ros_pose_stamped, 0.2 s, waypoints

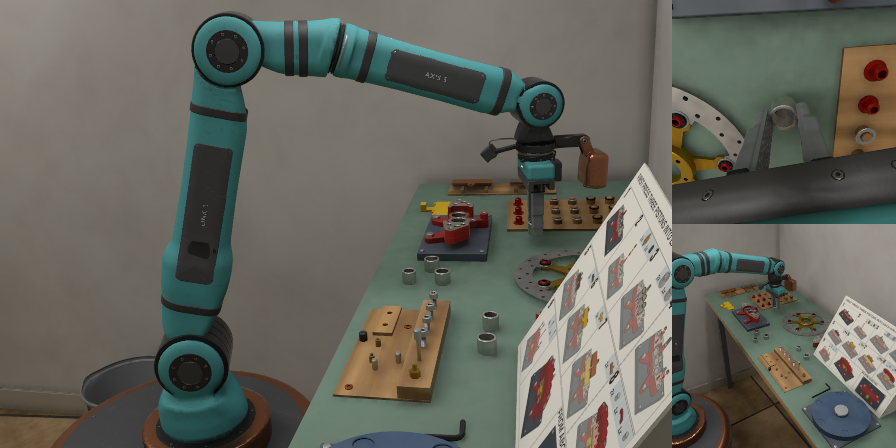R 732 122 47, 0 0 -100, -6 100 0, 25. Camera 550 -1178 505, -15 94 -32, 99 12 -9
pose: {position: {x: 0.7315, y: 0.1217, z: 0.0471}, orientation: {x: -0.028, y: 1.000, z: 0.000, w: 0.002}}
gripper: {position: 0.0252}

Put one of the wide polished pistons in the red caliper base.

pose: {position: {x: 0.6865, y: 0.1310, z: 0.0710}, orientation: {x: -0.054, y: 0.999, z: 0.000, w: 0.002}}
gripper: {position: 0.0000}
